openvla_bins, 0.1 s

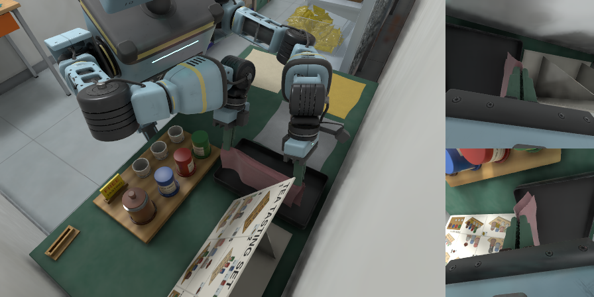R 15 -10 750, -9 86 50, 54 -38 75, 3. L 193 79 667, 4 90 44, -56 38 -73, 2. Base. Camera 729, -4 -62 -78

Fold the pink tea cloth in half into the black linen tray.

126 132 127 124 127 129 1 126 132 127 124 126 130 0 128 128 128
